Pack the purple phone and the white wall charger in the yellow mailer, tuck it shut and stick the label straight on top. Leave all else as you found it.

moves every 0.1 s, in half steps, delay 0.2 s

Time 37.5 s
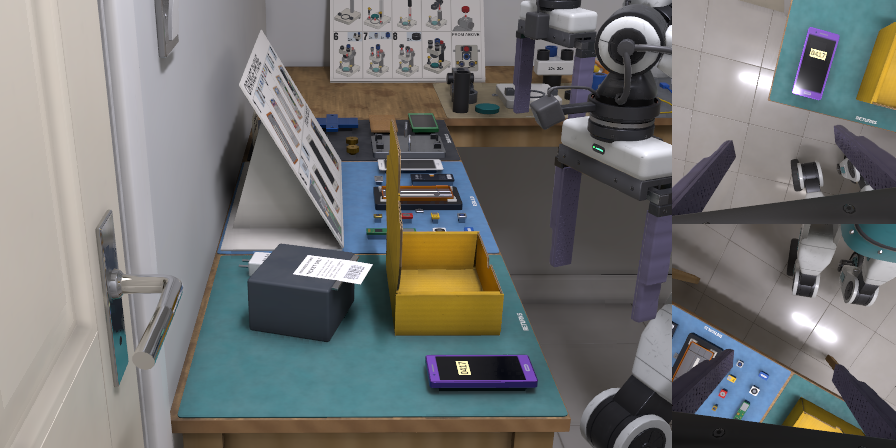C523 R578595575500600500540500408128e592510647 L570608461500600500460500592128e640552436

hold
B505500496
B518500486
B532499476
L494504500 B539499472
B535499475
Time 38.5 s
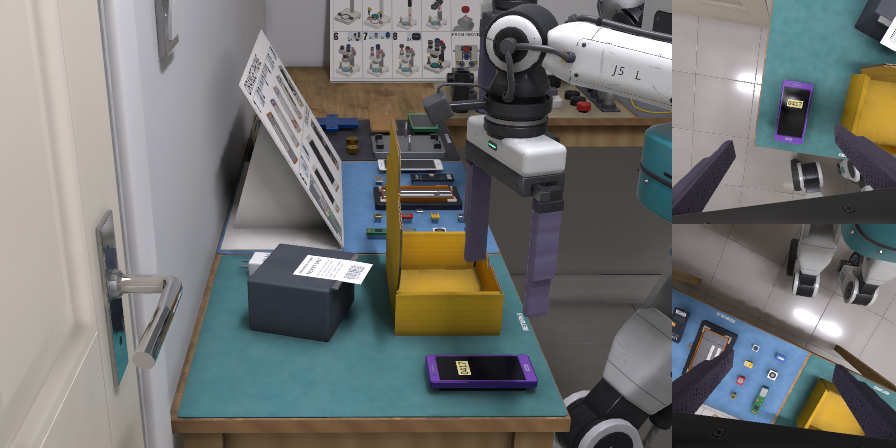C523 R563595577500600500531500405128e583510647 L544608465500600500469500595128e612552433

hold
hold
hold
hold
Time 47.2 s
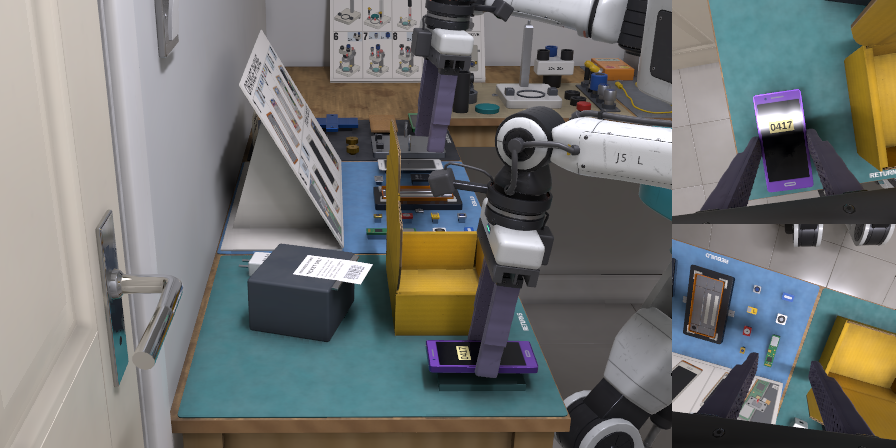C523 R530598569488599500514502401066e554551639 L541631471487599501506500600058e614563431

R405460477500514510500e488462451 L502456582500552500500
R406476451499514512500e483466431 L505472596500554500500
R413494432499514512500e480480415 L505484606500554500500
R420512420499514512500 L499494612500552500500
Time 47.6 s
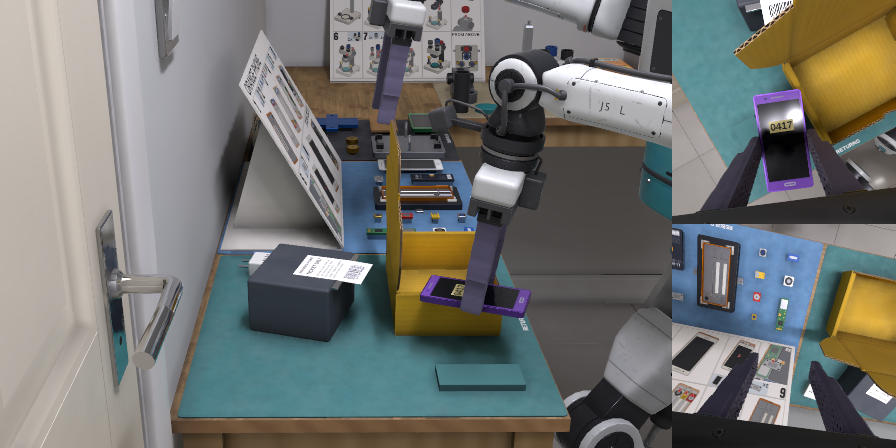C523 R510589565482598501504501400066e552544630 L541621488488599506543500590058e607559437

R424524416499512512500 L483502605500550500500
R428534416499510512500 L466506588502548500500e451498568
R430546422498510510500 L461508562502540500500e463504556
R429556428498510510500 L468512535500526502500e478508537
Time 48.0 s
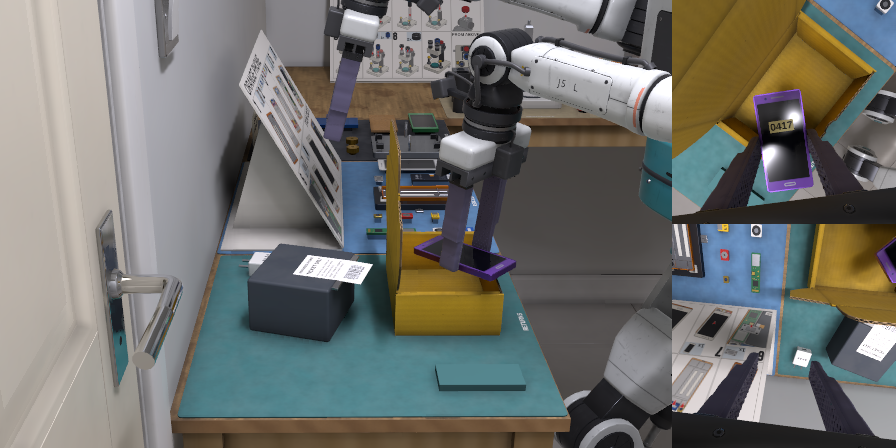C523 R493593548475597503494502400066e549544608 L538621510492599509575500567058e596559451

R431570443500510510500 L479514513500514502500
R436584465500508508500
R444588491498506508500
R459584514498504506500
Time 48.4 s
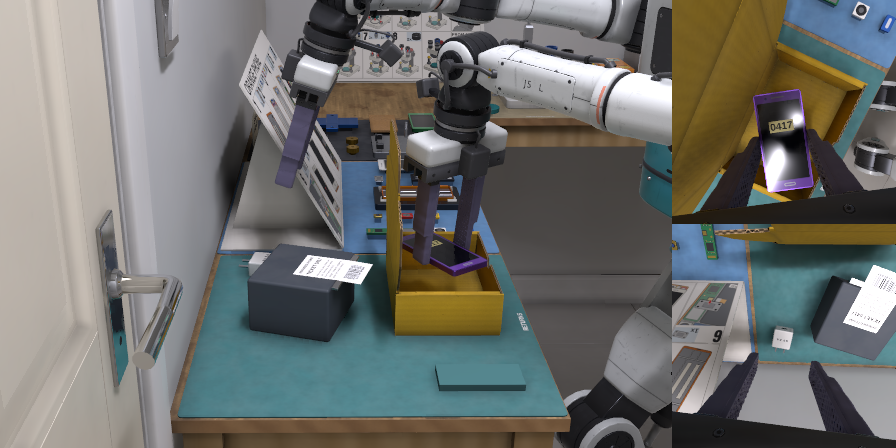C523 R478608536471596505487501401066e550551587 L533623515493599511583500556058e593560457

R475570519 L500498502
R487550513
R496530506
hold
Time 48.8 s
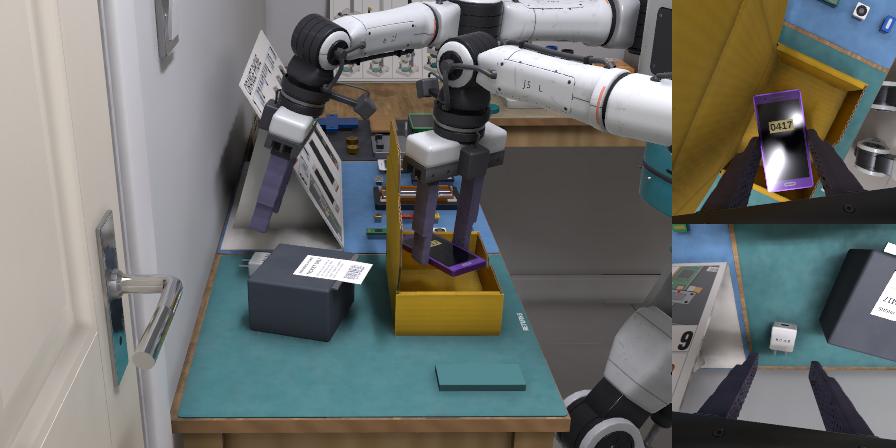C523 R472623540469595504485500401066e549559586 L533623515493599511583500556058e593560457

hold
hold
hold
R500510500 L500514500
R500524500 L500530500
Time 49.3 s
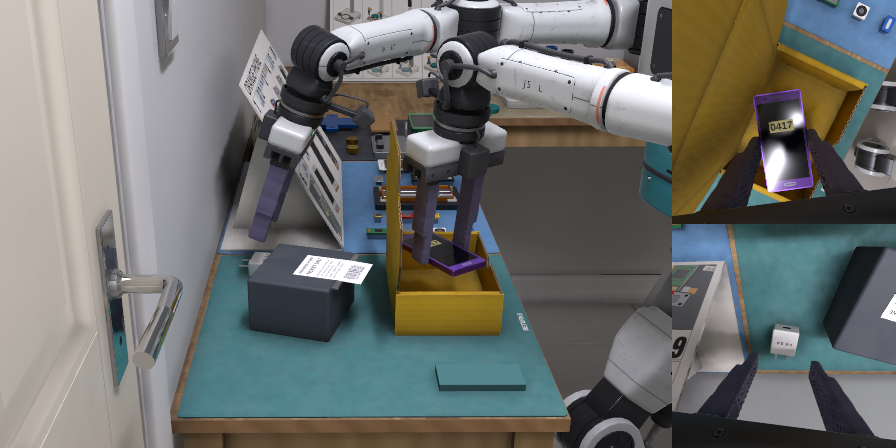C523 R471624540468595504485499401066e549560587 L533623515493599511583500556058e593560457

R500538500 L500544500
R500542500500502500500 L500552500
R500540500 L500554500
R500534500 L500550500
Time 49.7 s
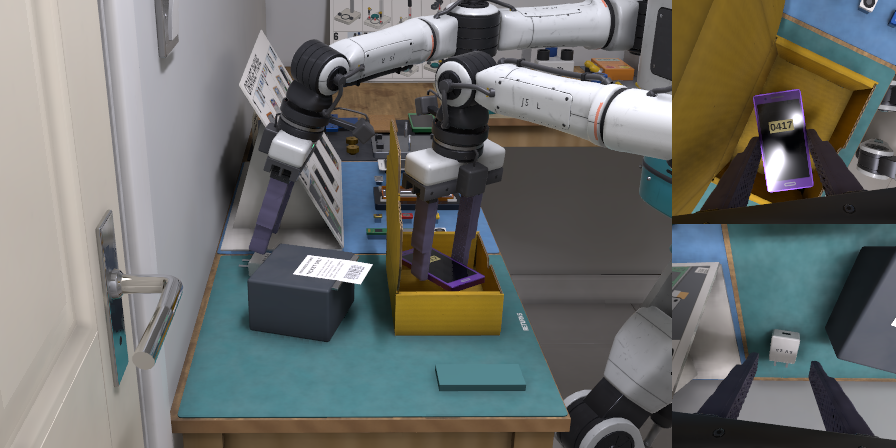C523 R471632540469595505484500401066e549563586 L533632515493599511583500556058e593565457

R500526502 L500536500
R500520500 L498524500
R500510500 L500512500
hold
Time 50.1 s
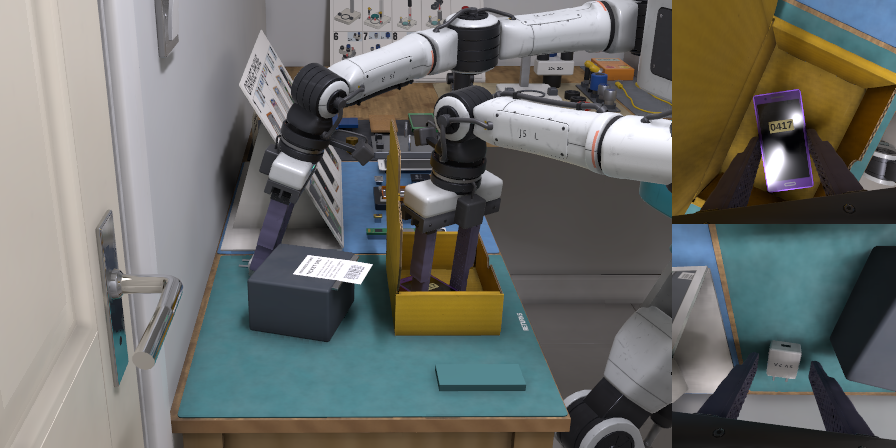C523 R471638540469595505484499401066e549567586 L533641515493599511583500556058e593570457

L500500500
hold
R500500500500500500465 L500502500500502500510
L500502500500502500507
hold
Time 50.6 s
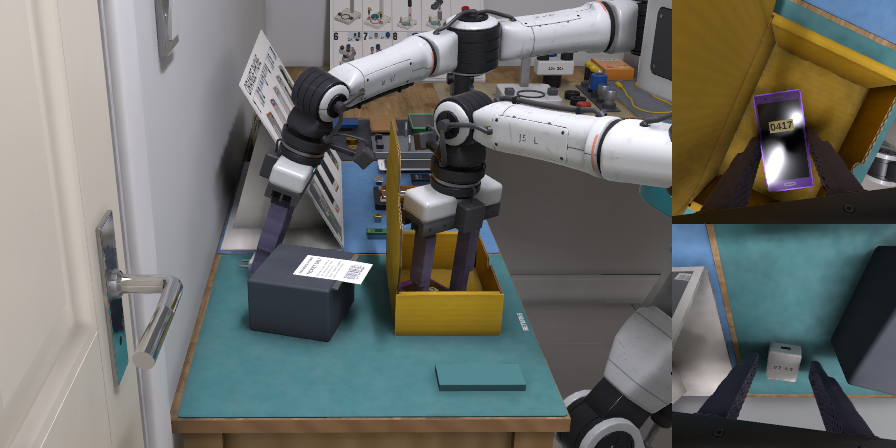C523 R471638540469595505484499401066e549567586 L533641515493599511583500556058e593570457

hold
hold
hold
R500498500 L500498500
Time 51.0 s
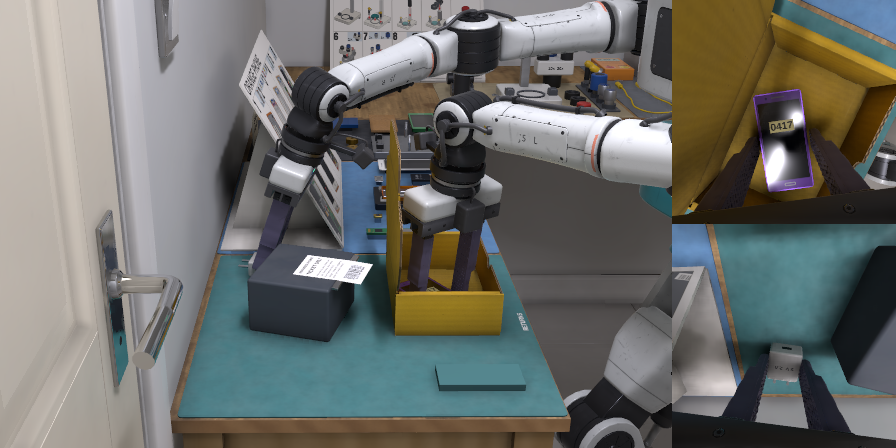C523 R471638540469595505484499401039e549567586 L533641515493599511583500555065e593570457

R500486500 L500488500
R498468500 L500472500
R494444502 L500452500e500468496
R492424506 L502438498
R502406510 L511428488
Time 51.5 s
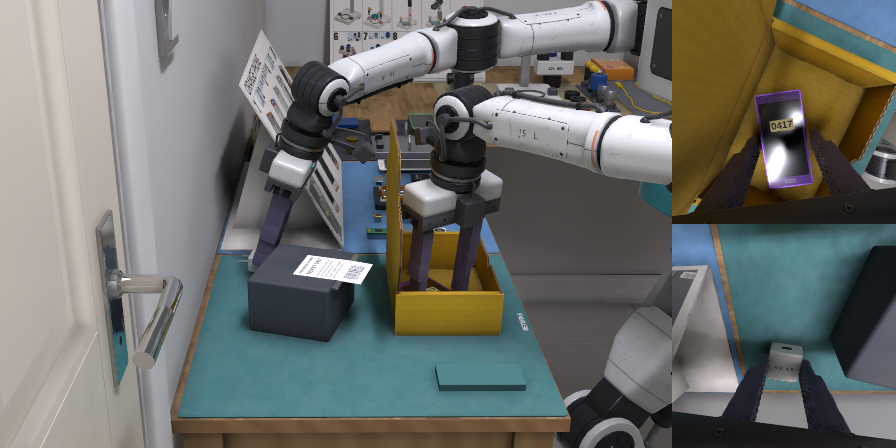C523 R471633540469595505484499401039e549563586 L533637515493599511583500555065e593566457

R513394515 L519426473500502500500
R531392518 L527436441498508500500
R547398520 L528450413498514498500
R561408521 L513458399496520498500
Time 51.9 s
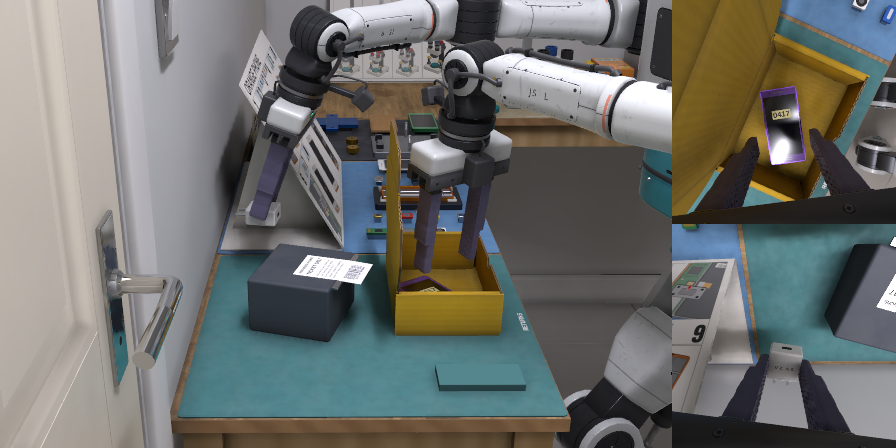C523 R472612542468595504484499401039e548552593 L536621511493599511584501554065e596559450

R573416520 L493462396494528498500e523478471
R583424520 L465468402490536496500e504474500
R591434518 L442470413490542496500
R597444517 L427472442490544498500
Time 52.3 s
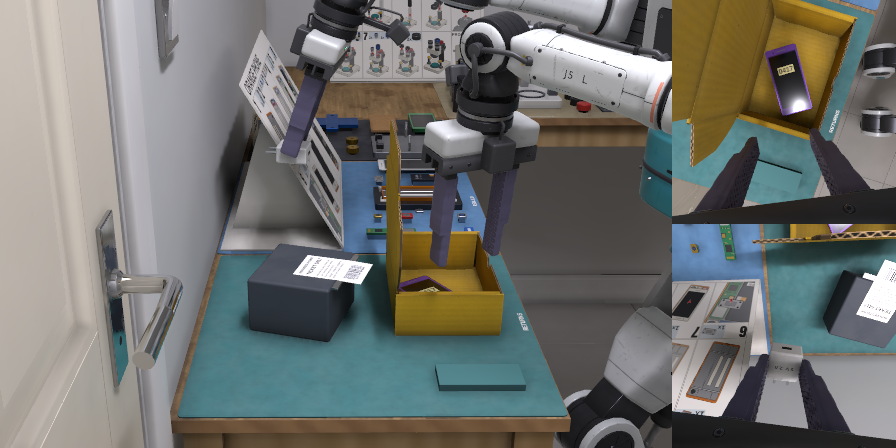C523 R487592547467594504484499401039e549541608 L536612488496600508592501538065e602555444

R603452515 L423474470490540498500
R608462511e514470535 L438480491490530500500
R612472505e521460529 L460488502492520502500
R614488498500498498500e525450521 L478494501
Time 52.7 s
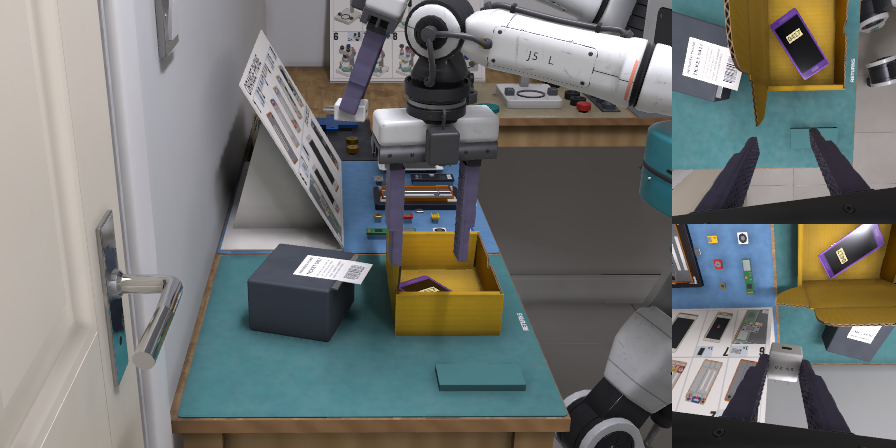C523 R508580550467594504484499401039e552535618 L521606477501600503600499508065e592551460

R615506492e521458511 L492498500498502502500
R605532481
R592556470
R564578459
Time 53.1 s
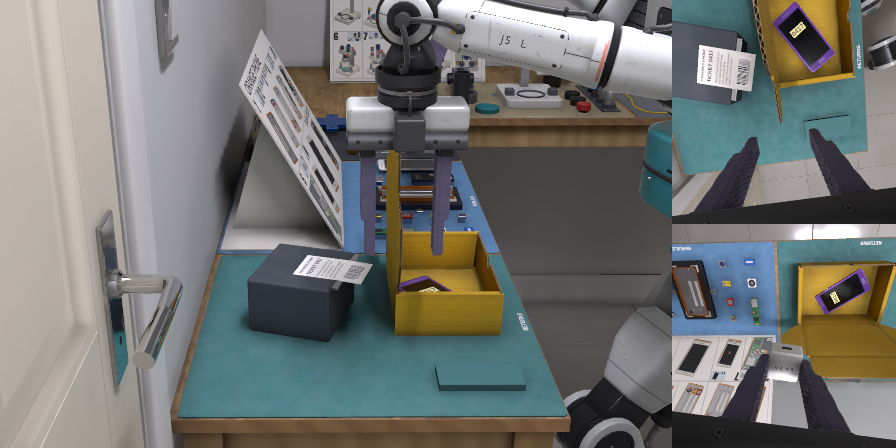C523 R533578549467594504485499401039e556527620 L518605478500600500600500502065e590550464

R536592452
R510602450500500498500
R492602454
R482596461e486540461
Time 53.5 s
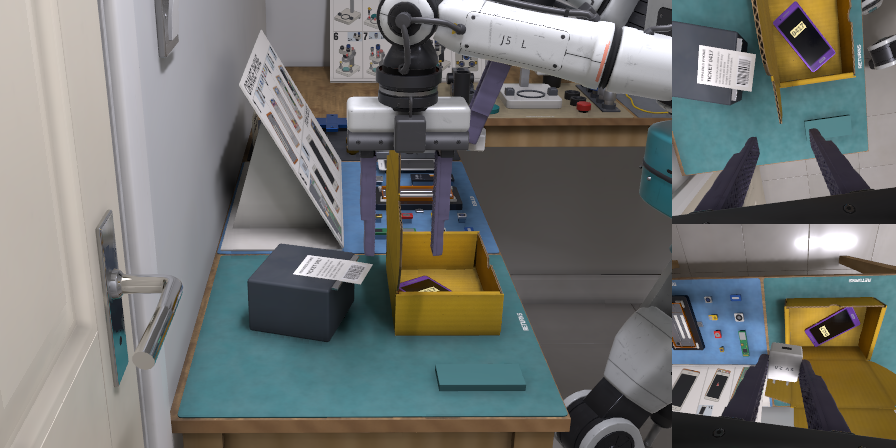C523 R545596540468595505485500401039e552533609 L518605478500600500600500502065e590550464

R479584471
R485562481
R490538490
R496518496
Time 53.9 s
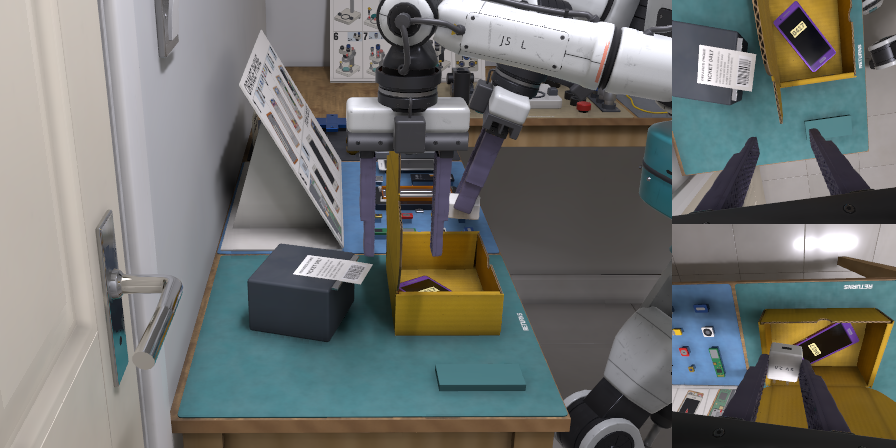C523 R541616533468595505485500401039e549541602 L517605478500600500600500502065e590550464

hold
hold
hold
R498514500 L500500500500500500461
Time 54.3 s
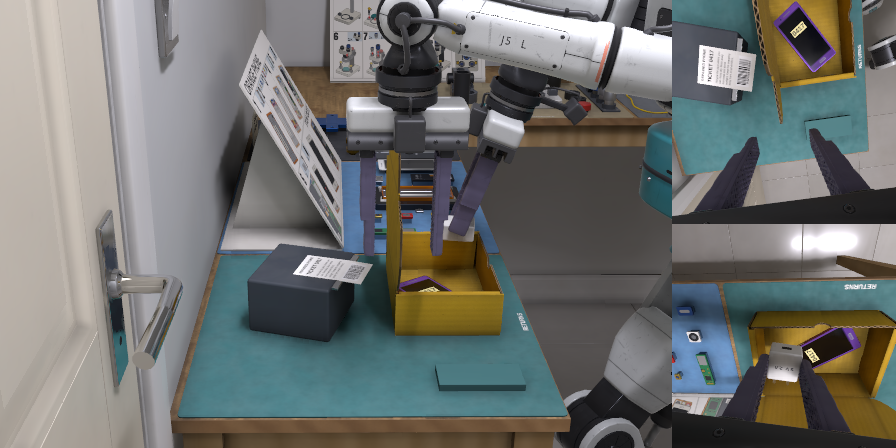C523 R540620532468595504485499401039e549542602 L518605478500600500600500502065e590550464

R496530502
R498544502
R500552500
R500552498
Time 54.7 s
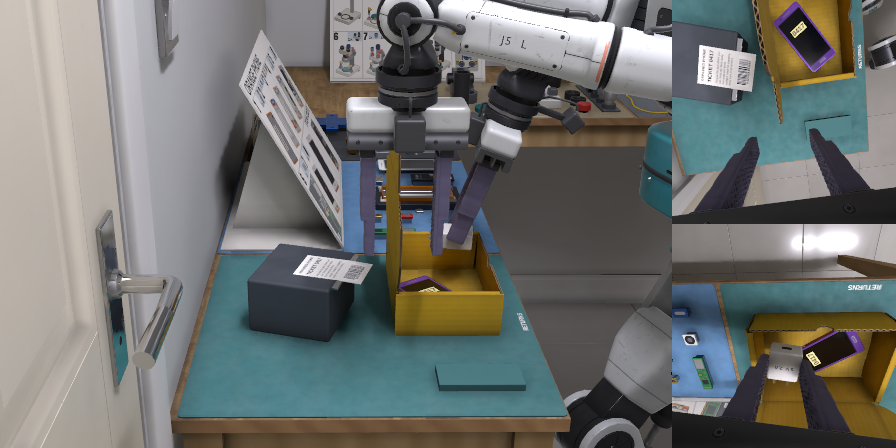C523 R540626532468595505485500401039e548546601 L517605478500600500600500502062e590550464

R500548500
R500538500
R500526500
R500512498
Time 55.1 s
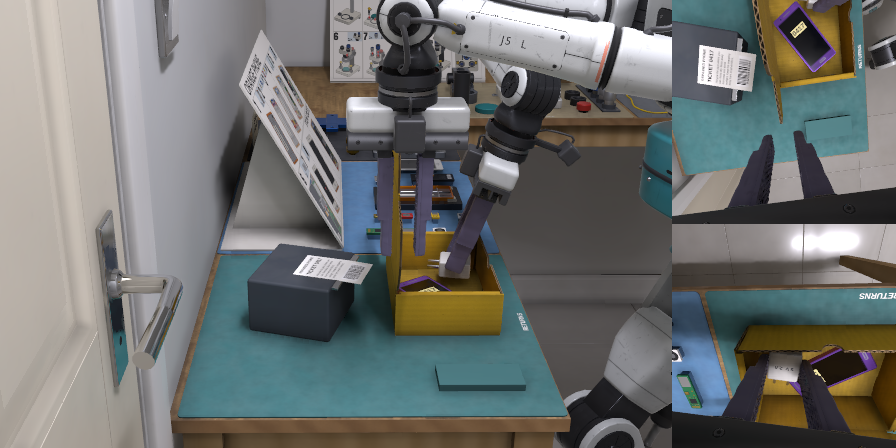C523 R540636532468595505485500401039e547551600 L517605478500600500600500502026e590550464

R500504500
hold
hold
R500502500500500500510
R500502500500500500507
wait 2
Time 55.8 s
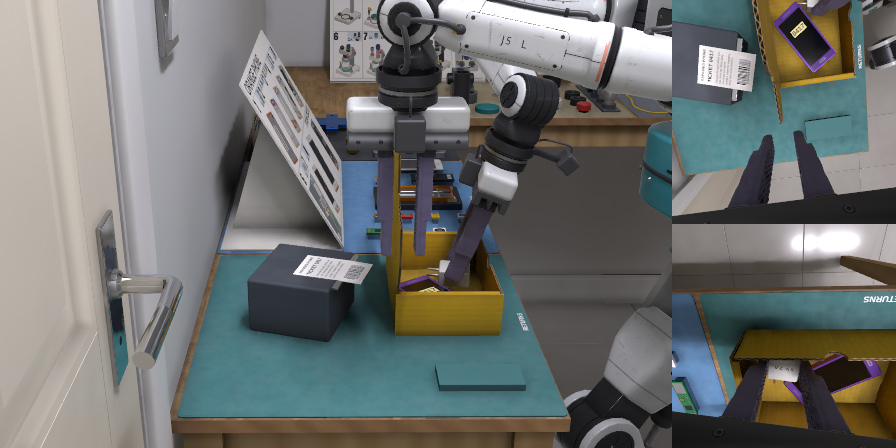C523 R540637532468595505485500401039e547552599 L518605478500600500600500502026e590550464

hold
hold
R500492500
R500478500
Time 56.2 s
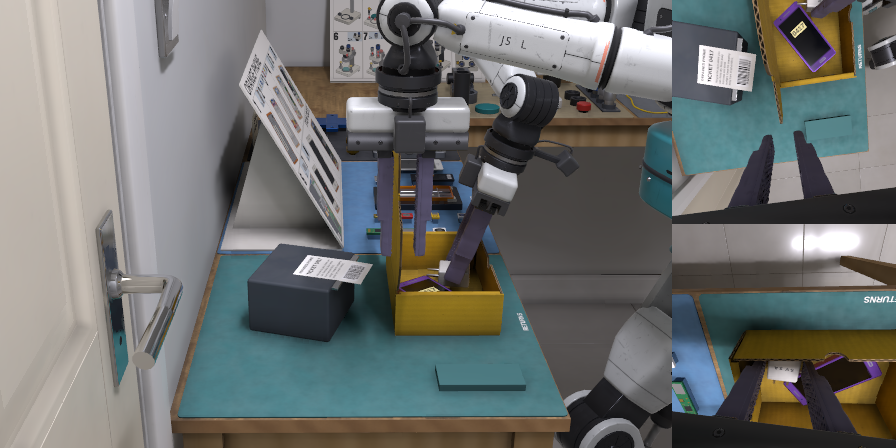C523 R540638532468595504485500401046e547552599 L518605478500600500600500502026e590550464

R500462500
R500446500
R500440508496510496500
R497448522488526489500
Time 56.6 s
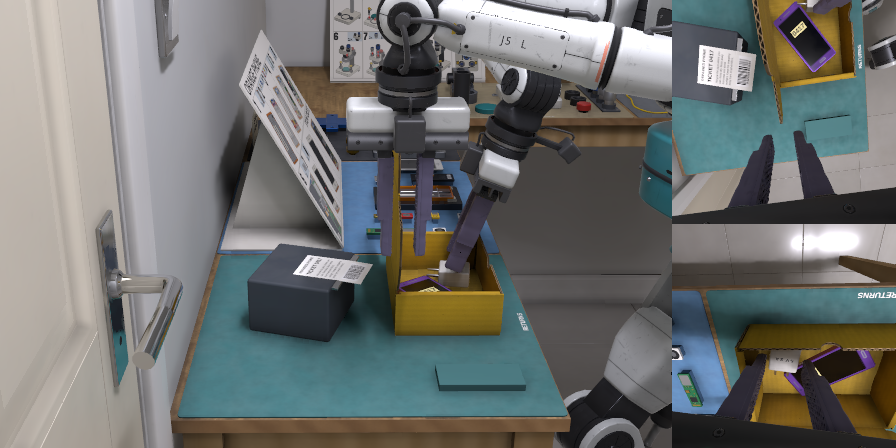C523 R540630532468595504485500401046e548548601 L517605478500600500600500502026e590550464

R492462536485538485500
R490474546483544483500
R489482552481548483500
R489484554481548483500e510504579
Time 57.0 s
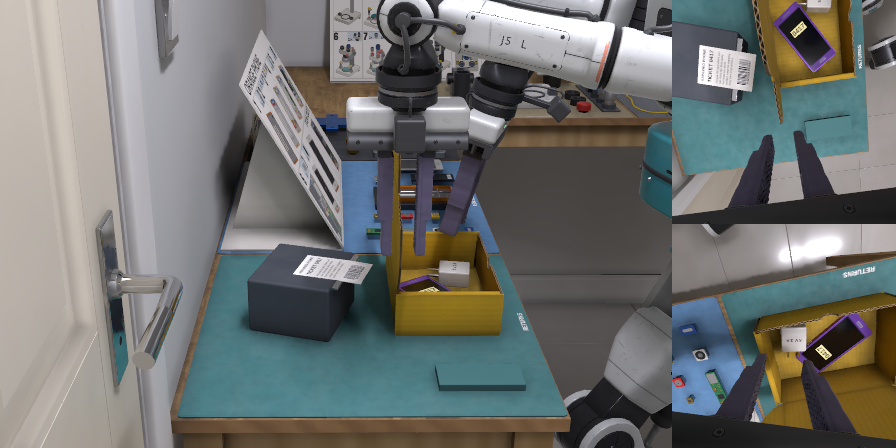C523 R539621539478598501460492409046e548546613 L517605478500600500600500502026e590550464

R485484555481548483500e516504581
R483484555481546483500e520508579
R479486553481546481500
R474484547481548481500
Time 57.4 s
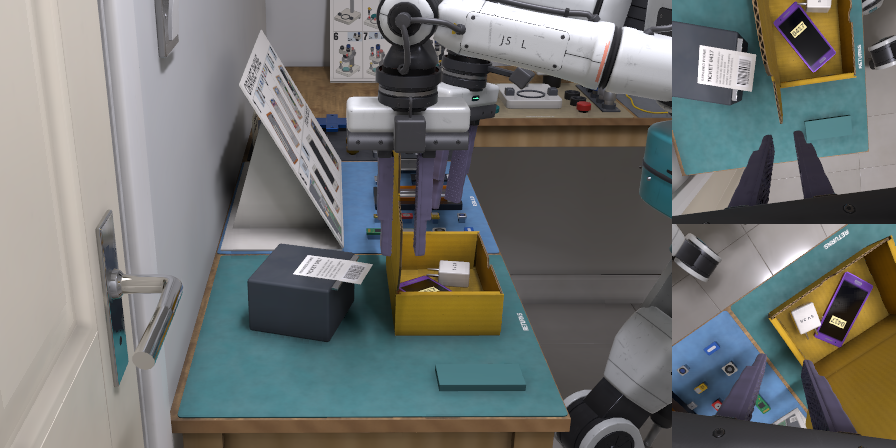C523 R536617551490599491428487432046e552547632 L518605478500600500600500502026e590550464

R466482538483548483500
R458480530483546483500
R451478520481546483500
R443478509481546483500
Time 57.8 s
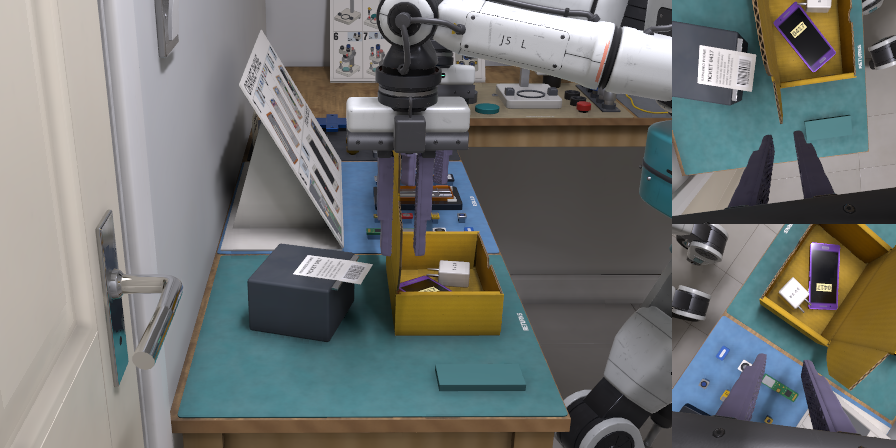C523 R528613560498598479407490464046e557551644 L518605478500600500600500502026e590550464

R446480501485542485500
R458484498488532489500
R474490497492520494500
R488496497
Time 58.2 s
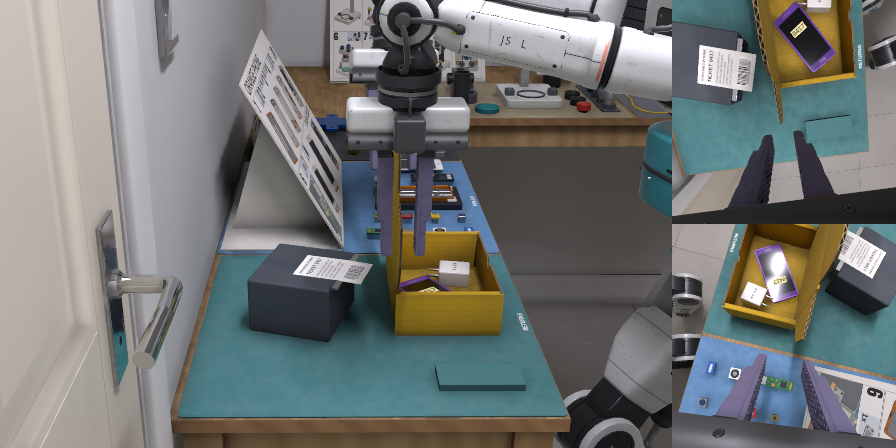C523 R517609561501594467400499495046e558552646 L517605478500600500600500502026e590550464

hold
R500500500
hold
hold
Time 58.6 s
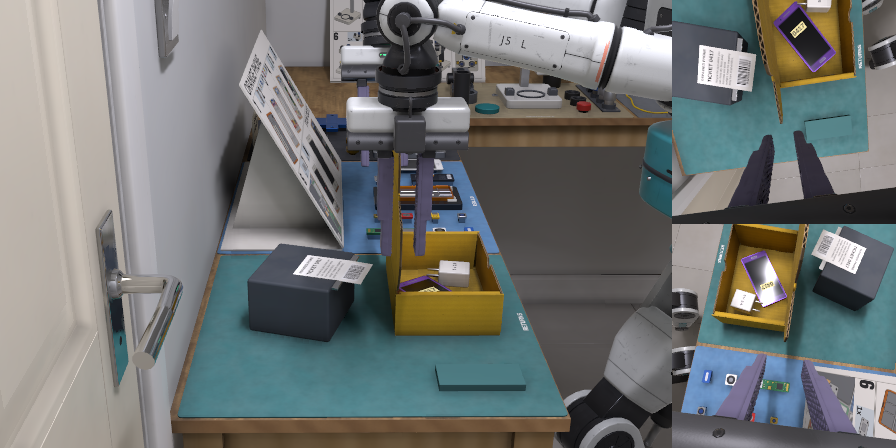C523 R516608561500594466400500498046e557552646 L518605478500600500600500502026e590550464

R498500498
R494500492 L498500494 B498500497
R489500487500498500500 L493500488 B494500493
R485500485 L489500485500498500500 B491500489
R481498483498498500500 L489500483 B489500486
